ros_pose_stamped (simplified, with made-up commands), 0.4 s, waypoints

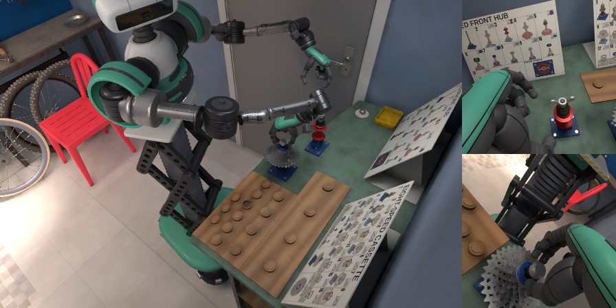R 447 -8 169, -3 0 -100, -100 7 3, 31, tips 15 24 124, 24 70 125, 6 69 126, -10 40 66, -22 39 60. L 526 213 271, -8 -42 -90, -98 19 -1, 40, tips 15 -9 117, 15 -85 118, 6 -43 75, -9 -40 66, -21 -39 60. Base. Camera 567 -792 995, -26 62 -74, 95 28 -10
right_pose: {position: {x: 0.4466, y: -0.0079, z: 0.1695}, orientation: {x: 0.684, y: -0.730, z: -0.009, w: 0.010}}
right_gripper: {position: 0.0307}
right_thumb: {thumb_x: 0.0151, thumb_y: 0.0238, thumb_z: 0.1240}
right_index: {index_x: 0.0235, index_y: 0.0696, index_z: 0.1252}
right_middle: {middle_x: 0.0058, middle_y: 0.0694, middle_z: 0.1256}
right_ring: {ring_x: -0.0099, ring_y: 0.0405, ring_z: 0.0661}
right_little: {little_x: -0.0215, little_y: 0.0388, little_z: 0.0597}
left_pose: {position: {x: 0.5255, y: 0.2131, z: 0.2711}, orientation: {x: 0.618, y: -0.755, z: 0.142, w: 0.167}}
left_gripper: {position: 0.0405}
left_thumb: {thumb_x: 0.0153, thumb_y: -0.0085, thumb_z: 0.1170}
left_index: {index_x: 0.0147, index_y: -0.0846, index_z: 0.1185}
left_middle: {middle_x: 0.0064, middle_y: -0.0434, middle_z: 0.0747}
left_ring: {ring_x: -0.0095, ring_y: -0.0404, ring_z: 0.0655}
left_little: {little_x: -0.0209, little_y: -0.0389, little_z: 0.0597}
base: {forward: 0.0000, left: 0.0000, turn_left: 0.000}

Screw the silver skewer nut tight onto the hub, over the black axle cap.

right_pose: {position: {x: 0.4468, y: -0.0077, z: 0.1695}, orientation: {x: 0.668, y: -0.744, z: -0.006, w: 0.008}}
right_gripper: {position: 0.0169}
right_thumb: {thumb_x: 0.0151, thumb_y: 0.0310, thumb_z: 0.1240}
right_index: {index_x: 0.0235, index_y: 0.0634, index_z: 0.1252}
right_middle: {middle_x: 0.0058, middle_y: 0.0636, middle_z: 0.1251}
right_ring: {ring_x: -0.0100, ring_y: 0.0405, ring_z: 0.0658}
right_little: {little_x: -0.0213, little_y: 0.0388, little_z: 0.0598}
left_pose: {position: {x: 0.5254, y: 0.2136, z: 0.2711}, orientation: {x: 0.618, y: -0.755, z: 0.142, w: 0.168}}
left_gripper: {position: 0.0402}
left_thumb: {thumb_x: 0.0158, thumb_y: -0.0090, thumb_z: 0.1170}
left_index: {index_x: 0.0151, index_y: -0.0841, index_z: 0.1180}
left_middle: {middle_x: 0.0064, middle_y: -0.0434, middle_z: 0.0746}
left_ring: {ring_x: -0.0095, ring_y: -0.0404, ring_z: 0.0646}
left_little: {little_x: -0.0207, little_y: -0.0388, little_z: 0.0597}
base: {forward: 0.0000, left: 0.0001, turn_left: 0.000}
